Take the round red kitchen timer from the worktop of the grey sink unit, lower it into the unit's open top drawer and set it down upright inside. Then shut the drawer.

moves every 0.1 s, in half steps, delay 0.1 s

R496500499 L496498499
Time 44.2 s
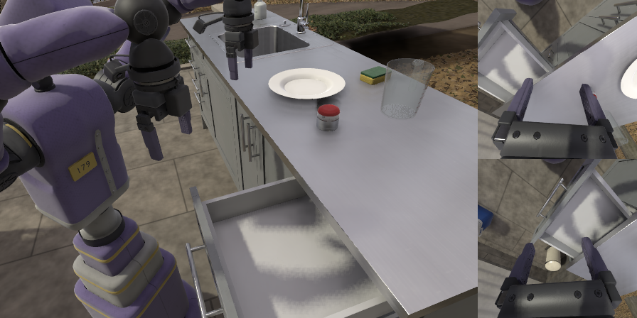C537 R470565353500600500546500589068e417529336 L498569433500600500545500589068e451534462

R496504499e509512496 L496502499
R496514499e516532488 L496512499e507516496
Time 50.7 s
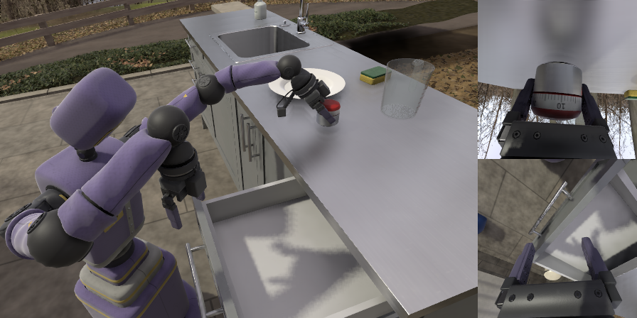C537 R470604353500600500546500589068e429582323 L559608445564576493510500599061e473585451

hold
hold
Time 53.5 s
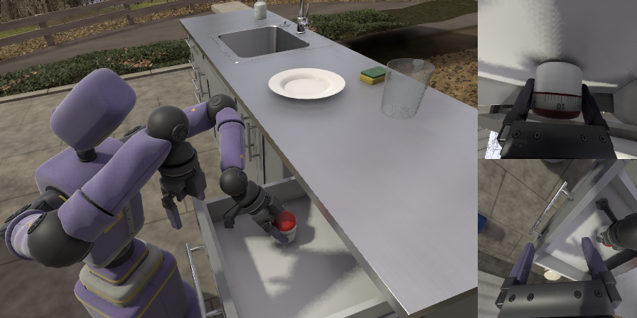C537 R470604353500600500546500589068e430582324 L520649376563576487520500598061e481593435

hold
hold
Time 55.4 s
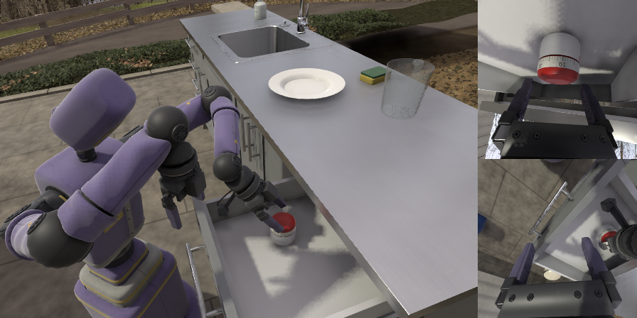C537 R470605353501600500544500590068e429582322 L516633377563576487520500598068e477584439

R460548509498476493460e470502466 L478416533
R451562511498470493460e461500462 L478428554
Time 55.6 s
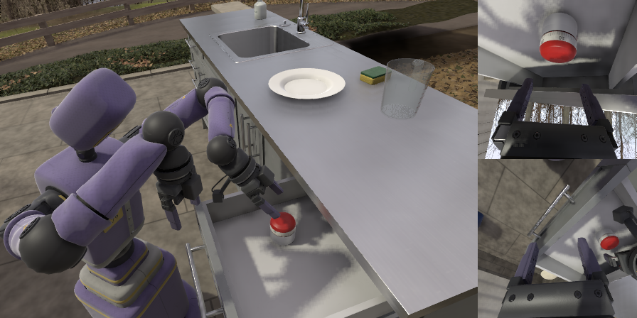C537 R466609354503600499537500593043e425582318 L514623380563576487520500598068e474581443

R451570511498468491465e471512464 L479446573
R455576512498466491500e484530464 L481462586
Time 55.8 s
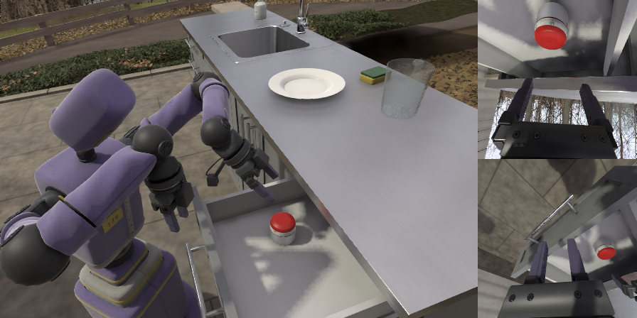C537 R461617355506600498526500597014e421583314 L512615387563576487520500598068e470581451

R466586509500468492500 L481472592
R479594506500470492500 L481476592e473542571
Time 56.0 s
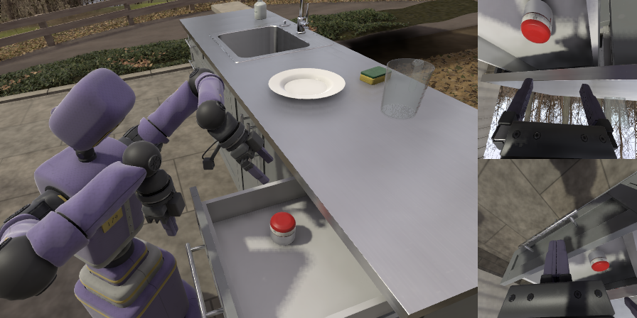C537 R457624356509600498516500599000e420585312 L510613394563576487520500598068e469582455

R491594504500474492500 L484480589e474548561
R498584501500478494500 L486482581e475544549
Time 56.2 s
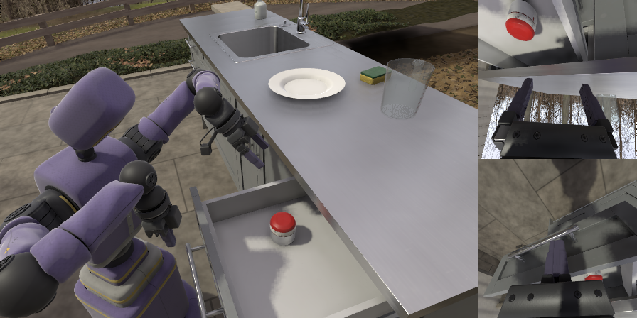C537 R455635357513599499505500600000e420590309 L508610404563576486520501598068e465587464

R499564502499484496500 L486484561e482534534
R500542500501490496500 L490490541
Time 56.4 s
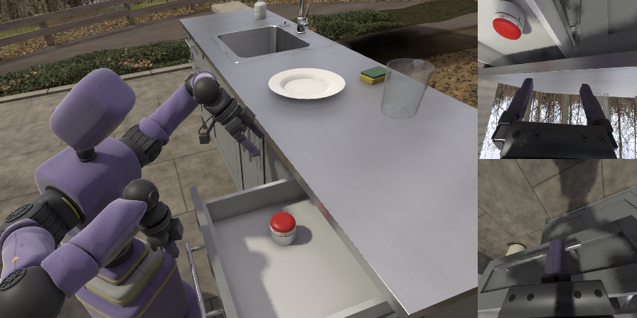C537 R455645357515599501496500600000e421596308 L507608414563576486520501598068e462592470

R498520499 L494496519
L496498505
